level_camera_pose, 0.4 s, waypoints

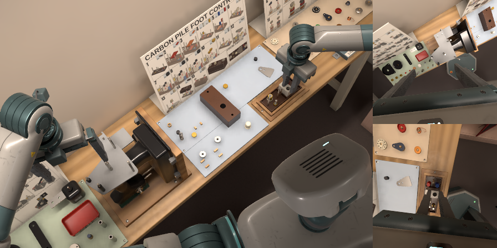R 256 1205 721, 0 100 0, 63 0 -77, 25. L -338 860 321, 0 100 0, 94 0 33, 128. Base. Camera 1260, -8 90 44, 100 9 0
R564801430500600500563500423025 L415715330500600500594500533128 B500500500

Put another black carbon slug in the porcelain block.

R564799430500600500564500423025
